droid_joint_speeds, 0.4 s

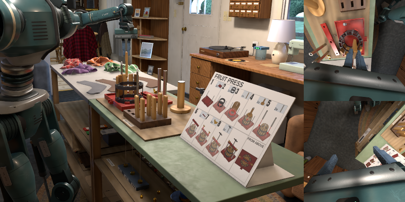R joints -23 135 52 99 -46 99 -138, 382 -250 520, 0 0 -100, 0 100 0, 110. L joints 109 107 -98 122 -90 101 -53, 272 472 287, 0 1 -100, -93 -36 -1, 11. Torso joints 486. Base. Camera 797 -1127 519, -23 93 -28, 97 24 1

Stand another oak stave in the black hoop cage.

[0.00, 0.00, 0.00, -0.01, 0.00, 0.00, 0.00, 0.00, -0.24, 0.35, 0.08, 0.22, -0.07, -0.14, 0.54, 1.00, -0.001, 0.000, 0.000, 0.000]
